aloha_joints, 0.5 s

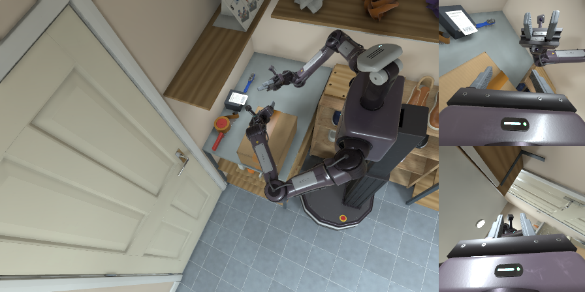R joints 60 57 -108 86 71 35 -25, 550 -170 1202, 44 76 49, 63 13 -76, 36. L joints 67 35 -72 98 -46 9 -76, 508 -86 1134, 7 -84 -54, -70 -43 57, 84. Torso joints 865. Base. Camera 196 663 2394, 34 -33 -88, -91 -34 -23
[1.162, 0.607, -1.253, 1.703, -0.802, 0.155, -1.335, 0.77, 1.050, 0.991, -1.892, 1.509, 1.244, 0.617, -0.437, 0.33, 0.865, 0.000, 0.000, 0.000]

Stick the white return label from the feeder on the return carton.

[1.273, 0.725, -1.322, 1.850, -0.968, 0.123, -1.474, 0.28, 0.669, 0.716, -1.545, 1.081, 1.236, 0.523, -0.397, 0.27, 0.865, 0.000, 0.000, 0.000]
